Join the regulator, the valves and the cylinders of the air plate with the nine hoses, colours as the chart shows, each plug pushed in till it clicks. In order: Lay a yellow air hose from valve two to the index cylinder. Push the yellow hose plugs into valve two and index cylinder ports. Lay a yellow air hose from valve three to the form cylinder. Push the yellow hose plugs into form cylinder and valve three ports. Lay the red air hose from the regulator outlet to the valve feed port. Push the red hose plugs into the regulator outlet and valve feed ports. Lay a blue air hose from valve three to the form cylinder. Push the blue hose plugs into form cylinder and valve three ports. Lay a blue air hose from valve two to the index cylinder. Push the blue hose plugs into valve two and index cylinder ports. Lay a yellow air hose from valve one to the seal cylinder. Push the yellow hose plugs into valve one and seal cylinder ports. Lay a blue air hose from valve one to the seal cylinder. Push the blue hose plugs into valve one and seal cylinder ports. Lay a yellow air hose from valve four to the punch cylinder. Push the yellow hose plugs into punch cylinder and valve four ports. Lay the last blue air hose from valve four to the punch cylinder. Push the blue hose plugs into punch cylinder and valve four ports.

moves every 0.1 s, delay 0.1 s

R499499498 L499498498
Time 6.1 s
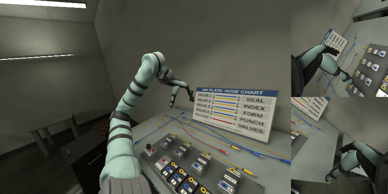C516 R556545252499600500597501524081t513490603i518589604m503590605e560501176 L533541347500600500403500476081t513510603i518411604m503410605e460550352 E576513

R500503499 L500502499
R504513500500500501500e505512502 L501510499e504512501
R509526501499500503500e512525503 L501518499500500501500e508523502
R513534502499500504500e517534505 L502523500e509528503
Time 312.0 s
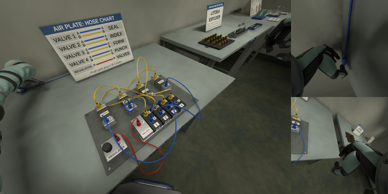C549 R578532306507600499514500599012t514522590i515557592m505537562e624522241 L317592346443569455562500421012t515478590i515443592m505463563e387550280 E509533

L502504498
L502502498
hold
hold
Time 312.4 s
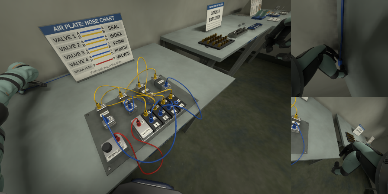C549 R578532306507600499514500599012t514522590i515557592m505537562e624522241 L317594346443569455562500421012t514478590i515443592m505463563e387552281 E509533

hold
Lt500495500i500505500
hold
Li500505500
Li500505500
Li500505500
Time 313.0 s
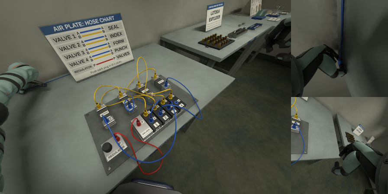C549 R578532306507600499514500599012t514522590i515557592m505537562e624522241 L317594346443569455562500421006t514474590i515448592m505463563e387552281 E509533

Lt500498500i500505500
Lt500500499i500502498
Lt501494497i502506496m500500498
Lt501490494i502510493m500500497
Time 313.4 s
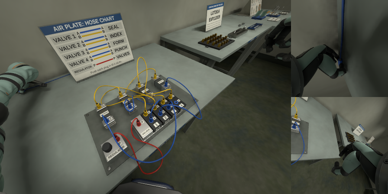C549 R578532306507600499514500599012t514522590i515557592m505537562e623522241 L317594346443569455562500421004t514474590i515451592m506463563e387552281 E509533

Lt501494497i501506497
Lt501496498i501504498m500500497
L501498498
Lm500500497
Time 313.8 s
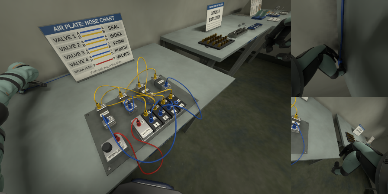C549 R578532306507600499514500599012t514522590i515557592m505537562e624522241 L317594346443569455562500421003t515473589i515451591m506463559e387552281 E509533

Lt501494498i501506498
hold
L501492498t500494498m500500497
L501480498t500493498i501507497
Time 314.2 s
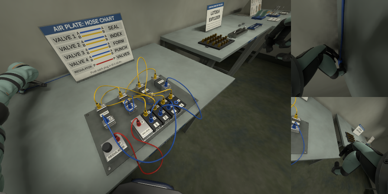C549 R578532306507600499514500599012t514522590i515557592m505537562e623522241 L317594346443569455562500421003t515473590i516452591m506463556e387552281 E509533

L503467495t500494498i500506497
L506458490500502500500m500499498e485474482
L509454484500505499500t501493497e480468471
L512452477500507499500t501492497i501508496
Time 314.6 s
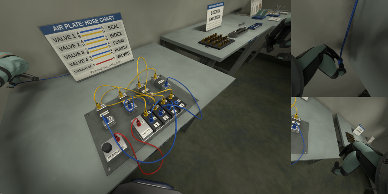C549 R578532306507600499514500599012t514522590i515557592m505537562e624522241 L318580344442569457560500420003t515473590i515452592m506463553e383544275 E509533

L514451474500507500500t501490496i502509495
L515452474500508500500t501489495i502510494
L515452476500508499500t502488494i503512493
L515451476500508499500t502487493i503513492
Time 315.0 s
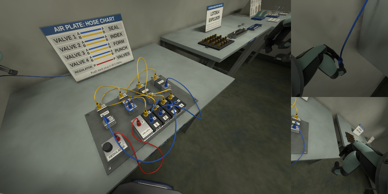C549 R578532306507600499514500599012t514522590i515557592m505537562e624522241 L324560334437569464550501413003t515473590i515452592m506462553e375531258 E509533

L515452475500508499500
L515452474500508499500
L514451474500508499500
L514451474500508499500
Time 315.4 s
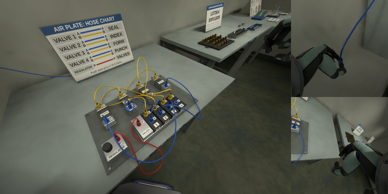C549 R578532306507600499514500599012t514522590i515557592m505537562e624522241 L330540324434570473538500408003t515473590i515452592m506462553e373522244 E509533

L514452475500508499500e500496483
L514452475500508499500
L514452475500507500500
L515451475500508500500
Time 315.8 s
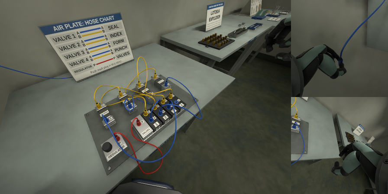C549 R578532306507600499514500599012t514522590i515557592m505537562e624522241 L336519314431570481527500404003t515473590i515452592m506462553e373519234 E509533

L515451474500508499500
L515452475500508499500
L522460480500510500500
L534472487500513500500
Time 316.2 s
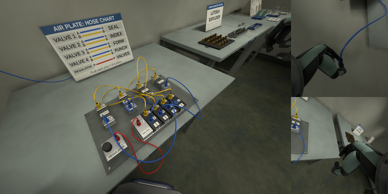C549 R578532306507600499514500599012t514522590i515557592m505537562e623522241 L343499304430571490514500401003t515473590i515452592m506462553e373518234 E509533

L543486496500515500500e499503508
L548501505500515500500e499502502
L550511511500515500500
L550515512499515499500
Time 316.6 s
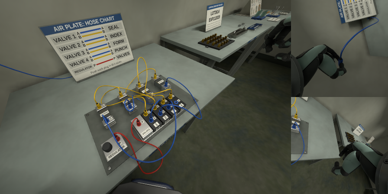C549 R578532306507600499514500599012t514522590i515557592m505537562e623522241 L361496304429570506492501400003t515473590i515452592m506462553e373518235 E509533

L550515512500515498500
L550514513500515499500
L550514512500515499500
L550515512500515498500
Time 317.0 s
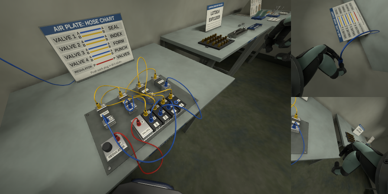C549 R578532306507600499514500599012t514522590i515557592m505537562e623522241 L383502310431570521471500404003t515473590i515452592m506462553e373518235 E509533

L550515513500515499500
L550514513500516499500
L550514512500516499500
L550514512499515499500
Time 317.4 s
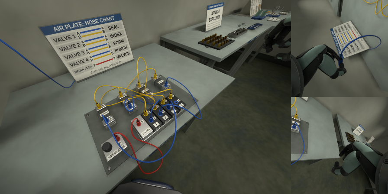C549 R578532306507600499514500599012t514522590i515557592m505537562e623522241 L404509316438570536450500413003t515473590i515452592m506462553e373519242 E509533

L550515513499515499500
L550514513500515499500e509504532
L548513512500515499500e511503530
L545512510500514499500e512506531
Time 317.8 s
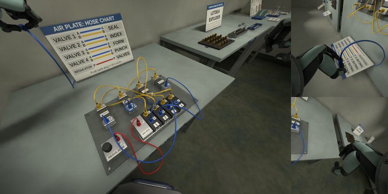C549 R578532306507600499514500599012t514522590i515557592m505537562e623522241 L426516322447570548432500426003t515473590i515452592m506462553e376521255 E509533

L538511509500512499500
L529508507500510499500t500488494i502511493
L518504503500506499500t500490495i502510494
L508501500t500494497i500506497
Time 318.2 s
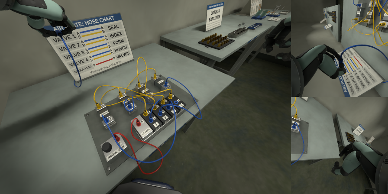C549 R578532306507600499514500599012t514522590i515557592m505537562e623522241 L441520326456571556421500438002t514472590i518452592m506462553e381523267 E509533

L502499499501501500500t501495498
hold
hold
hold
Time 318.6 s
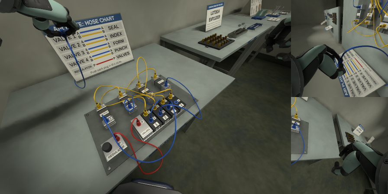C549 R578532306507600499514500599012t514522590i515557592m505537562e623522241 L443521327457570557420500439003t514472590i516452592m506462553e382523268 E509533

B500500503
B500499509
B501498516
B501497524
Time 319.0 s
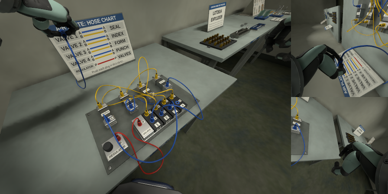C549 R578532306507600499514500599012t514522590i515557592m505537562e624522240 L442521327457570557420500439003t514472590i516452592m506462553e382523269 E509533

B501496533
B501495540
B501494546
B502493553
